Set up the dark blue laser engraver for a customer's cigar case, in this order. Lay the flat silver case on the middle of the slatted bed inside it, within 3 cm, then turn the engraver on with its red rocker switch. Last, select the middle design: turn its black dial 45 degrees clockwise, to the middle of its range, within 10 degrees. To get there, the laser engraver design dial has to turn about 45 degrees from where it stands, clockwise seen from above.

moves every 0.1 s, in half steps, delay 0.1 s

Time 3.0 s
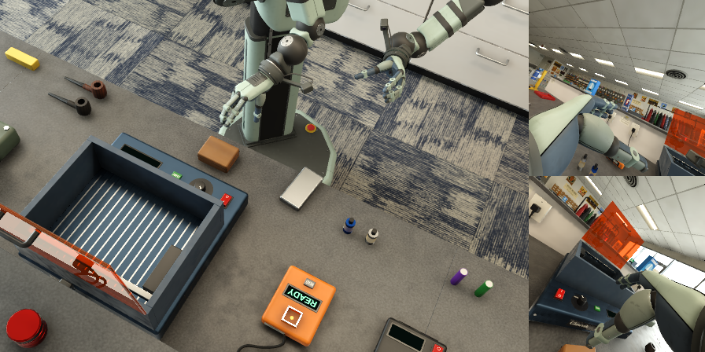C558 R505757441471586458433451445081t513489603i520589604m505590605r491534555e523675504 L577738457417504445450537578081t513510603i518411604m503411605r489410602e656723529

R539516500510468515500e515510495
R539516500510470515500e503510483
R542514499510470515500e499510481
R539512500510468515500e505506491
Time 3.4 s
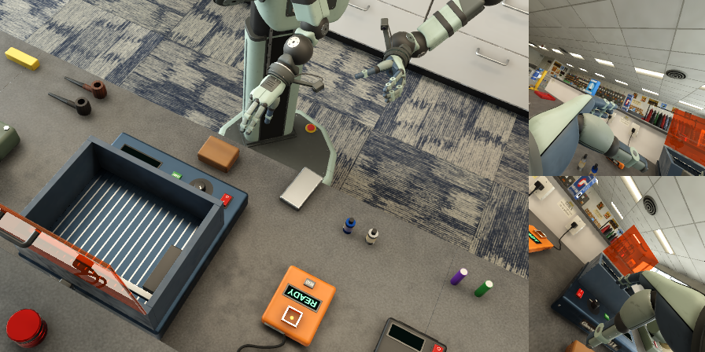C558 R514760441470586458454449428081t513489603i520589604m505590605r491534555e525677503 L577738458417504445450537578081t513510603i518411604m503411605r489410602e656723529

R539512500510468515500
R540510503511468513500
R542510504511468513500
R541508501510468515500e495502493
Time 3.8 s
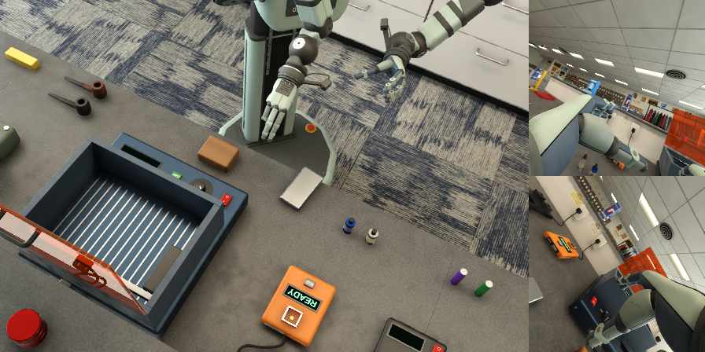C558 R524763441471586458478451415081t513489603i520589604m505590605r491534555e527677503 L577738458417504445450537578081t513510603i518411604m503411605r489410602e656723529

R541510501510470515500e485506478
R539510500510470515500e482504476
R539510500510468515500
R539512500510468515500
